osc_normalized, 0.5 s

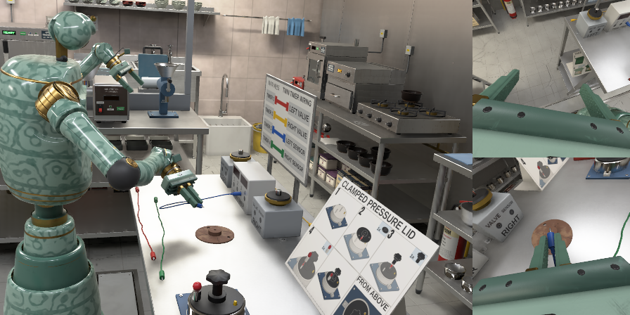R 477 -344 88, 48 -74 -47, -84 -54 -1, 13. L 344 478 319, 69 -26 -68, -46 -88 -14, 110. Base. Camera 171 -1813 708, 27 92 -29, 96 -26 7

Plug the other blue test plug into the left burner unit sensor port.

[0.212, 0.722, 0.036, 0.000, -0.005, 0.468, 1.00, 0.000, 0.000, 0.000, 0.000, 0.000, 0.000, -1.00, 0.000, 0.000, 0.000]
